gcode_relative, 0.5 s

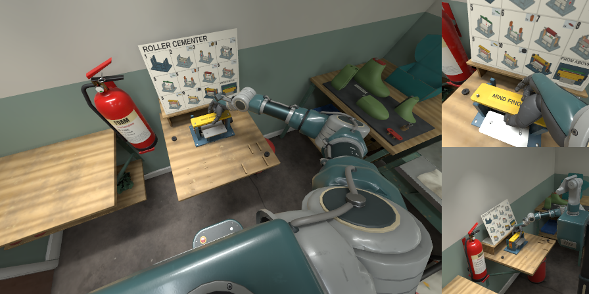R 611 -145 136, 0 50 -87, 100 1 1, 40, tips 15 9 124, 15 84 125, 6 44 71, -10 40 62, -22 39 56. Base. Head -19 59. Camera 118 -26 689, 48 -16 -86, -32 -95 0

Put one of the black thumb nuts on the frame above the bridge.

G91 G1 X0.6 Y2.6 Z43.5
M100 (middle) 0.0 -0.4 1.4
M100 (ring) 0.1 -0.5 2.7
